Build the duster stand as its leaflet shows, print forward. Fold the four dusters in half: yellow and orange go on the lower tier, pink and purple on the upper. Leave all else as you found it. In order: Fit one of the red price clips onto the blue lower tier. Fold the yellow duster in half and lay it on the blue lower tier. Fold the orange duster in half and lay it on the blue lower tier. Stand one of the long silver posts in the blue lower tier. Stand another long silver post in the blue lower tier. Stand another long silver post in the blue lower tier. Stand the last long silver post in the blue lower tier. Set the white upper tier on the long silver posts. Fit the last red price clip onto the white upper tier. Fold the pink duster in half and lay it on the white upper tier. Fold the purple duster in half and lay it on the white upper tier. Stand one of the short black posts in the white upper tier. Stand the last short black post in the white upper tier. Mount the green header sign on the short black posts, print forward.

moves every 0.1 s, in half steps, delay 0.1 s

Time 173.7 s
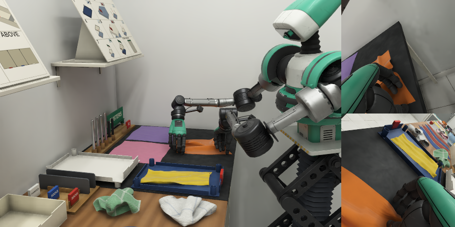C514 R511632613500600499497499400027t515518625i521570627m504549626r488547622l473550609e588585657 L561631613500600501499501400030t514477626i521429626m504434626r488453622l472450610e563581505

Ri500489499 Lt501484498
Ri500488499 Lt501483498
Ri500487498 Lt501482498
Ri500485498 Lt501481498
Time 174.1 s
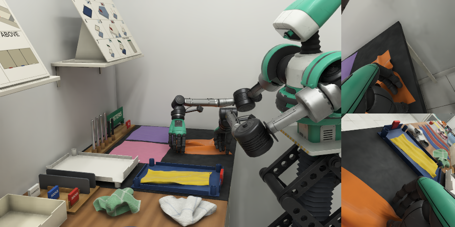C514 R511632613500600499497499400024t515518625i521568628m504547626r488547622l473549609e588585657 L561631613500600500499500400028t514475627i521429626m504435626r488453622l472451610e563581505

Ri499484498 Lt501479497
Ri499483497 Li500502500m500502500r499493500l499496500
Ri499481496 Lt502472492i500508498m500505498r500486500l500486500
Rt501515498i499481495m500498499 Lt504460484i500515496m501509497r500488500
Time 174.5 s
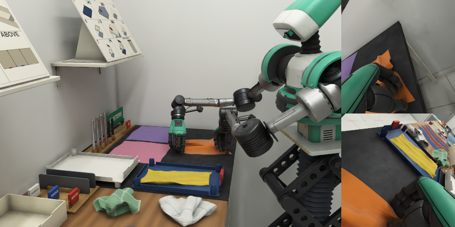C514 R511632613500600499497499400023t515518625i521566629m504547626r488547622l473549609e588585657 L561631612500600500499500400023t514470628i521429626m504436626r488452622l472450610e563581505

Rt502532492i498473491m501493496 Lt506447474i499522493m501513495r500495500l501493500
Rt504544483i497467486m501490494 Lt506460477i499518494m501511496
Rt504537482i497470486m501490494
hold
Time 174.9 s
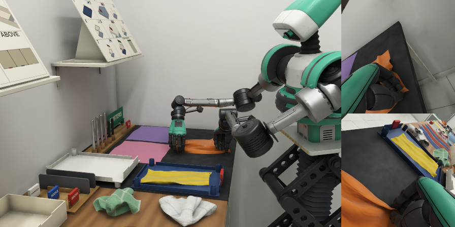C514 R511633613500600499497499400000t516535622i521550625m505546625r488547622l473549609e588585657 L561632613500600501499501400000t515450623i520437624m504440624r487441622l473439610e563582505

Rt504535482i497475487 Lt506462476i500520492m500512495r500501500l500501500
Rt504535481
Rt504536481
hold
R498512506t504533483i497476487m502490494 Lt505465479i500518494m501511496
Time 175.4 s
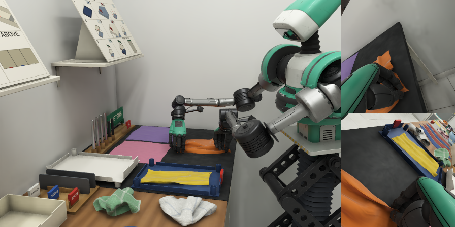C514 R511633614500600500497500400000t516536622i521550626m503546625r488547622l473549609e588585657 L561632613500600502499502400000t515450623i520436624m503440624r487442622l473440610e564582504

R498508506t503529487i497478489m502491495 L499506502t504469483i500516495m501510497
R500502506t502526489i497480490m502492495 L499500502t503473486i500514496m501509497
R500492506t502523491i497481491m502493496 L499492502t503475487i499513496m501508497l500501500
R499482502t501521492i497482492m502494497 L499482502t502477488i499512496r500501500
R500472500t501519492i497483492 L499470502t502478489
